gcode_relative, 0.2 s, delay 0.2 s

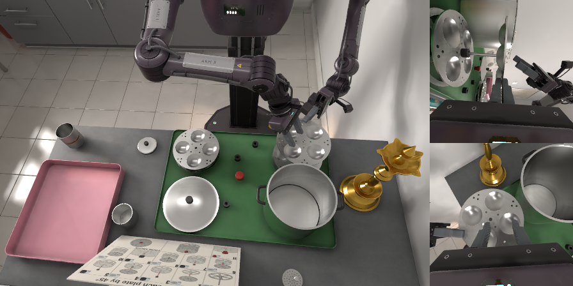R 431 183 203, 23 44 -87, 88 -48 0, 45. L 328 231 148, 79 -61 0, -1 0 100, 2. Base. Camera 896 27 996, -47 -11 -88, -10 99 -7

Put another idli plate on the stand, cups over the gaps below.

T1 G91 G1 X25.4 Y-35.9 Z-11.6 A0.1 B-0.1 C2.3 S45.3
T2 G91 G1 X0.0 Y0.4 Z-1.1 A0.0 B0.0 C0.0 S0.3
